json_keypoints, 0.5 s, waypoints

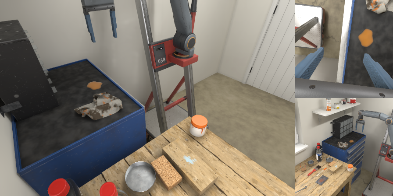R 48 -570 364, 0 0 -100, -3 -100 0, 101. Camera 812 -882 593, -64 47 -61, 61 80 -3
{"arm": {"points": [48.3, -569.6, 483.7, 50.2, -509.1, 363.8, 46.2, -630.0, 363.7]}}

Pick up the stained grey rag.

{"arm": {"points": [142.9, -633.0, 433.6, 166.0, -600.4, 313.6, 119.6, -665.6, 313.7]}}
